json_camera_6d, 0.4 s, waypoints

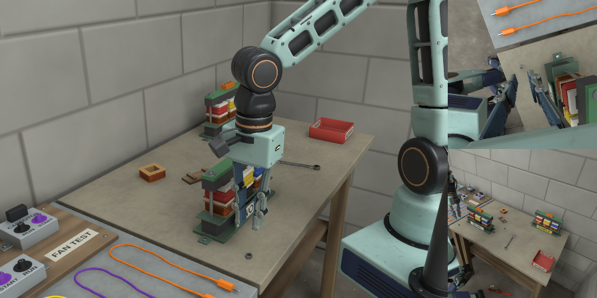R 49 126 781, -1 91 41, -85 -23 48, 24. Base. Camera 530, 0 -91 -40
{"arm": {"position": [0.049, 0.126, 0.781], "rotation": [-0.531, 0.343, -0.775, -0.847, -0.228, 0.480], "gripper": 0.024}, "base": [0.000, 0.000, 0.000]}

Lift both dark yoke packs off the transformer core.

{"arm": {"position": [0.023, 0.037, 0.787], "rotation": [-0.531, 0.351, -0.771, -0.847, -0.220, 0.483], "gripper": 0.045}, "base": [0.000, 0.000, 0.000]}
